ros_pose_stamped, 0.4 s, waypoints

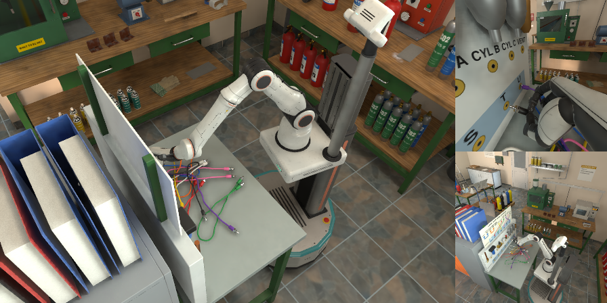R 768 -89 58, 57 15 -80, 27 -96 0, 0, tips 25 57 156, 31 76 156, 10 64 89, -14 61 79, -31 59 72. Base. Camera 831 953 1409, -26 -58 -77, -92 39 1
pose: {position: {x: 0.7681, y: -0.0887, z: 0.0578}, orientation: {x: -0.941, y: -0.128, z: -0.310, w: 0.040}}
gripper: {position: 0.0000}
thumb: {thumb_x: 0.0255, thumb_y: 0.0569, thumb_z: 0.1559}
index: {index_x: 0.0307, index_y: 0.0764, index_z: 0.1561}
middle: {middle_x: 0.0095, middle_y: 0.0637, middle_z: 0.0892}
ring: {ring_x: -0.0142, ring_y: 0.0610, ring_z: 0.0793}
little: {little_x: -0.0313, little_y: 0.0594, little_z: 0.0718}
base: {forward: 0.0000, left: 0.0000, turn_left: 0.000}

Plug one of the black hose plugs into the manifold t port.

pose: {position: {x: 0.7766, y: -0.0957, z: 0.0416}, orientation: {x: -0.955, y: -0.108, z: -0.274, w: 0.033}}
gripper: {position: 0.0002}
thumb: {thumb_x: 0.0265, thumb_y: 0.0724, thumb_z: 0.1471}
index: {index_x: 0.0295, index_y: 0.0631, index_z: 0.1485}
middle: {middle_x: 0.0095, middle_y: 0.0638, middle_z: 0.0892}
ring: {ring_x: -0.0143, ring_y: 0.0608, ring_z: 0.0794}
little: {little_x: -0.0304, little_y: 0.0586, little_z: 0.0726}
base: {forward: 0.0002, left: 0.0000, turn_left: 0.000}
